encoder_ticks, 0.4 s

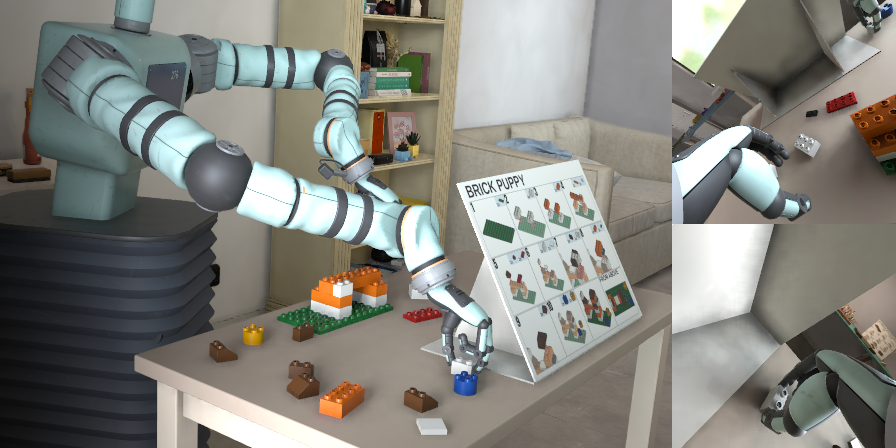R joints 66 43 -64 62 56 -70 91, 670 -283 19, 0 -1 -100, 90 -44 0, 16, tips 13 19 104, 13 59 105, 5 37 61. L joints 88 53 -93 117 62 -79 117, 500 105 102, 0 0 -100, -100 8 0, 46, tips 12 -10 104, 17 -68 105, 3 -68 105. Torso joints 216. Base. Camera 658 -1454 467, -15 96 -22, 99 17 5
2794,2533,1319,2754,2691,1254,3088,16,13,19,104,13,59,105,5,37,61,3052,2654,986,3374,2754,1154,3381,46,12,-10,104,17,-68,105,3,-68,105,216,0,0,2048

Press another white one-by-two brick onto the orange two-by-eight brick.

2794,2542,1321,2772,2695,1247,3088,1,14,36,100,15,42,100,5,37,56,3053,2654,986,3375,2755,1154,3382,46,12,-10,104,17,-68,105,3,-69,105,216,0,0,2048
